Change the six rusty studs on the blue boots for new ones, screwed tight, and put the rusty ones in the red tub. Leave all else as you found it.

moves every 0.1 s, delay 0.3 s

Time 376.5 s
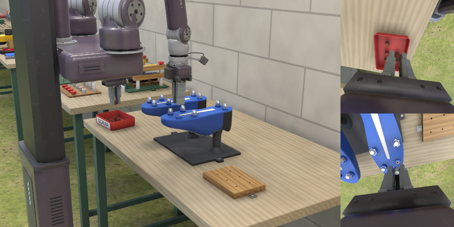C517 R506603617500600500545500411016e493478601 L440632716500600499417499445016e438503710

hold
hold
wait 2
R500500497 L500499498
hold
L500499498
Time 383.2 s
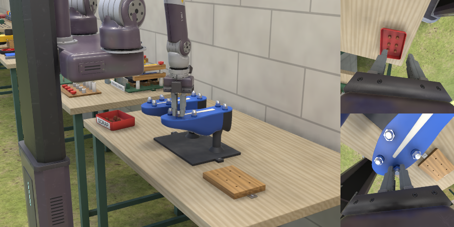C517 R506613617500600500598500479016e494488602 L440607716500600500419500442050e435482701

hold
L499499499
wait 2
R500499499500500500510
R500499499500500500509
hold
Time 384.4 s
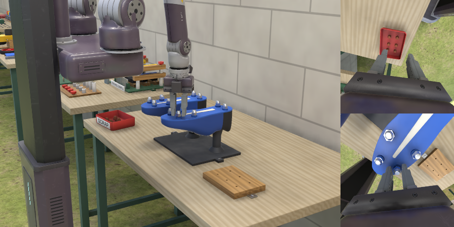C517 R506613617500600500598500479025e494488602 L439607716500600500419500442050e435482701

R500502500502440500500
R499501499501439499500e501501501
R500500499501439499500
R500499499501439499500
R500499499502439500500
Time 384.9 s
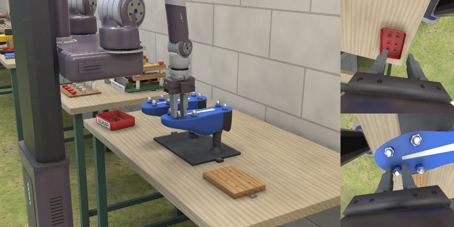C517 R506613617498600501584501554025e494489601 L439607716500600500419500442050e435482701

R499499499501439500500
R500499499501440499500
R500500499502440499500
R500500499502439499500
R499499498501439499500
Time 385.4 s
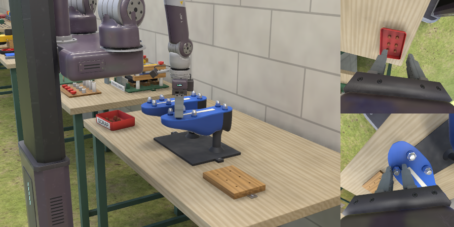C517 R506613617498600501479499598025e493489599 L439607716500600500419500442050e435482701

R499499498501439499500
R500499499501439499500
R500500499501439499500
R500500499501440499500
R500499499501440499500
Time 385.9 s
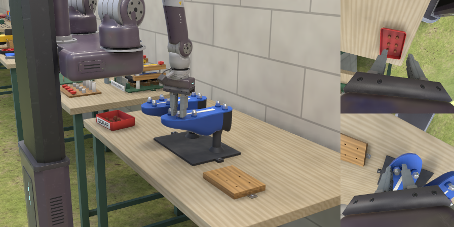C517 R506613617498600501407498537025e491490598 L439607716500600500419500442050e435482701

R500499499501439499500
R500499499502439499500
R499500499502439499500
R500500499501440499500
R500500498500439498500
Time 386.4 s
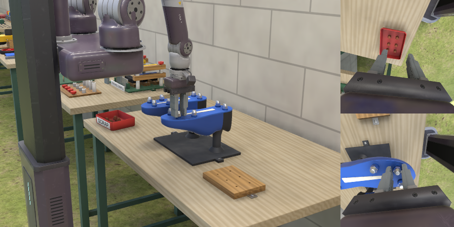C517 R506613617498600501424499435025e490491597 L439607716500600500419500442050e435482701

R500499498499445498475
R499499499499466499500
R499500499500487500500
hold
R500500500500506500500
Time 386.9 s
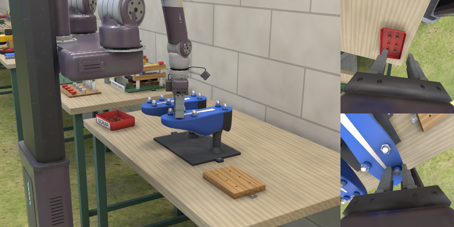C517 R506613617500600500520500402025e490491597 L439607716500600500419500442050e435482701

R500500499499528499500
R500500499499550498500
R500500499499561498500
R500500499500563498500
R500500500501563499500
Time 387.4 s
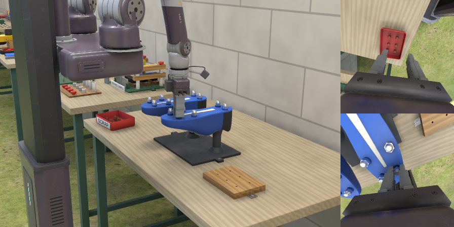C517 R506613617500600499517499401016e490490598 L439607716500600500419500442050e435482701

R500500500501563499500
R500500500501563499500
R500499500501563498500
R500499500501562498500
R500499500501563498500
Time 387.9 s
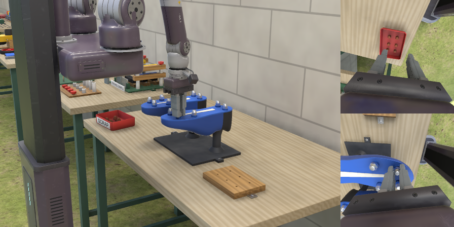C517 R506613617501600498419500441016e490491598 L439607716500600500419500442050e435482701

R500499499501562499500
R500499500501562498500
R500499500501563498500
R500499500502563498500
R500499500501563498500
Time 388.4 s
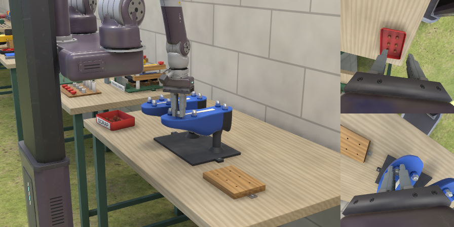C517 R506613617501600498412502547016e490491598 L439607716500600500419500442050e435482701

R500499499501562498500
R500499499501562498500
R500499499501562499500
R500499500501563499500
R500499500501563498500
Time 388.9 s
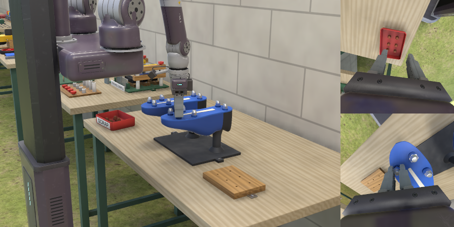C517 R506613617501600498504502600016e490491598 L439607716500600500419500442050e435482701

R500499500501562498500
R500499500501562499500
R500499500502563500500
R500499500502557500500
R500499500502535500500
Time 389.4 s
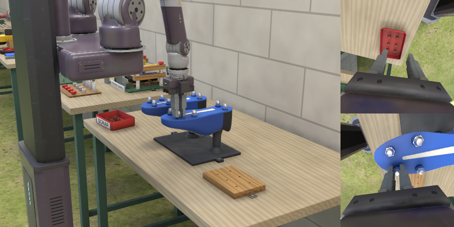C517 R506613617501600498592500540016e490491598 L439607716500600500419500442050e435482701

hold
R500499500501502500500
hold
R500499500501500500510
R500499500501500500509
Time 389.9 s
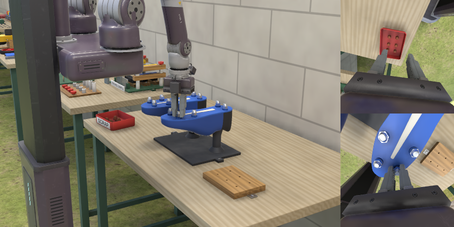C517 R506613617500600499594500466016e490491598 L439607716500600500419500442050e435482701

hold
hold
R499500498500495500500e502498503
R499500498500474500500
R499499499500452500500
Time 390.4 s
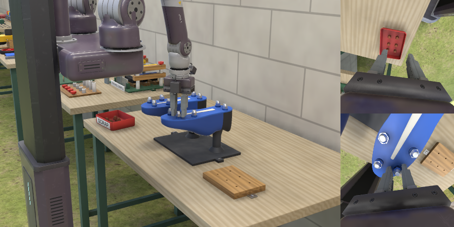C517 R506613617500600500594500465025e490491597 L439607716500600500419500442050e435482701

R500500499500441500500
R500499499501439500500
R500499498501439500500
R500499498500439500500
R500500499500439500500
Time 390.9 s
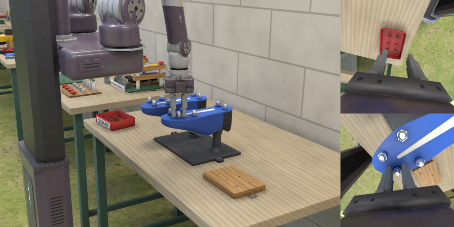C517 R506613617500600499598500521025e491490599 L439607716500600500419500442050e435481702

R499500499500439500500
R499499499500440500500
R499499499500440500500
R500500499500439501500
R500500499500439501500
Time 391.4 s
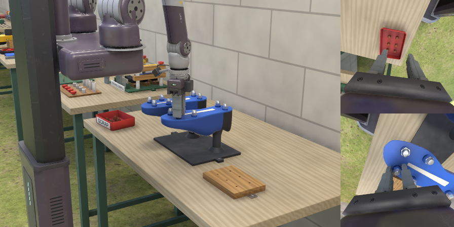C517 R506613617500600500526500597025e492490599 L439607716500600500419500442050e435481702

R500500498501439500500
R500499499501439500500
R500499499500440500500
R500499499500439500500
R500499499500439500500
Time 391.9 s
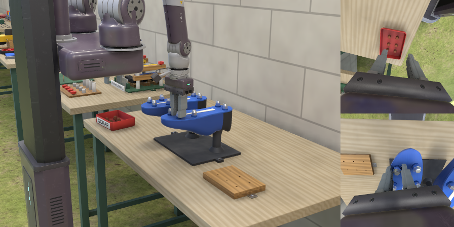C517 R506614617500600500426500568025e493489600 L439607716500600500419500442050e435481702

R500500499500439500500
R499500499500439500500
R499499498501440500500
R500499498501439500500
R500500499501439500500
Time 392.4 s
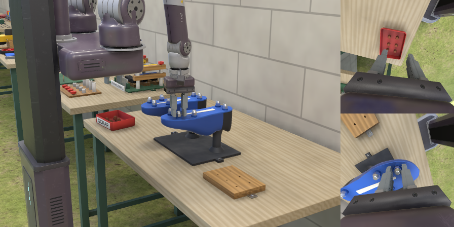C517 R506613617500600499406500466025e493489601 L439607716500600500419500442050e435481702

R500500499500439500500
R500499499500445500475
R500499499500466500500
hold
hold
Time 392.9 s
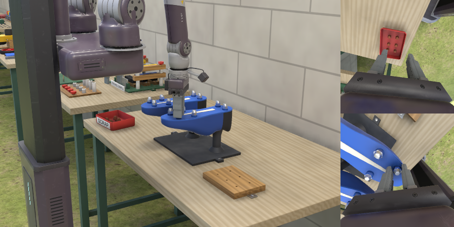C517 R506613617500600500487500401025e494489602 L439607716500600500419500442050e435481702

R500499499501506500500
R500499499501527500500
R500499499500548500500
R500499499500559500500e500500501
R500499499500560500500
